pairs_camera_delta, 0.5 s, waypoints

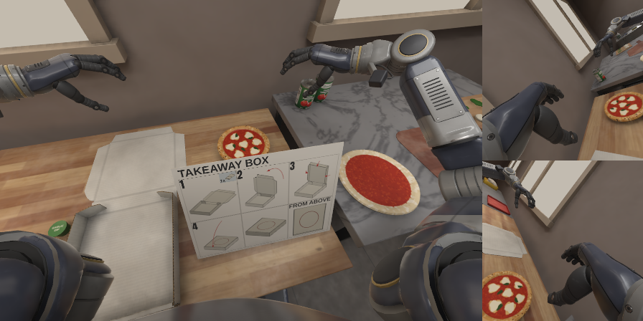R 161 -231 499, -50 28 82, -74 -63 -24, 80, tips 15 -1 125, 21 94 126, 4 95 125, -12 95 122, -28 96 106. L -336 -178 439, 45 12 88, -58 80 18, 80, tips 15 0 125, 21 -94 126, 4 -95 125, -12 -95 122, -28 -97 106. Base. Head 0 54. Camera 581, 0 -59 -81

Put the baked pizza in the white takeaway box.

R: position x=-9 y=+52 z=+68 rotation rx=-0.6 ry=-2.5 rz=-6.5 grip=-26 thumb thumb_x=+0 thumb_y=+14 thumb_z=-1 index index_x=+0 index_y=-14 index_z=+0 middle middle_x=+0 middle_y=-14 middle_z=+0 ring ring_x=+0 ring_y=-17 ring_z=+0 little little_x=+1 little_y=-16 little_z=+3 | L: position x=+88 y=+38 z=+89 rotation rx=+0.7 ry=+6.3 rz=+7.5 grip=-26 thumb thumb_x=-1 thumb_y=-14 thumb_z=+0 index index_x=+0 index_y=+14 index_z=+0 middle middle_x=+0 middle_y=+14 middle_z=+0 ring ring_x=+0 ring_y=+17 ring_z=+0 little little_x=+1 little_y=+17 little_z=+3 | base forward=+1 left=+1 turn_left=+0.0
